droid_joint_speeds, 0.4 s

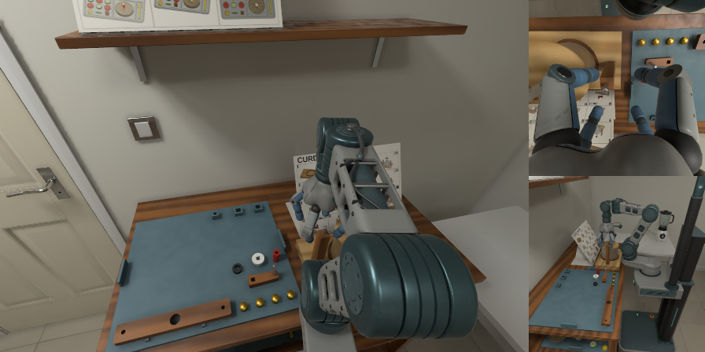R joints 15 -1 -33 127 3 85 -60, 393 -88 227, 0 0 -100, 73 69 0, 84, tips 0 -51 157, 51 0 157, 0 52 158, -51 0 157. Torso joints 583. Base. Head -13 38. Camera 24 144 708, 77 -18 -62, -23 -97 0

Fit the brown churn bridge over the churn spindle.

[-0.73, 0.02, -0.08, 0.26, 0.12, -0.18, 0.57, 0.48, 0.000, 0.000, 0.000, 0.000, 0.000, 0.000, 0.000, 0.000, 0.000, 0.000, 0.000, 0.000, 0.000, 0.000, 0.000, 0.000, 0.00, 0.00]
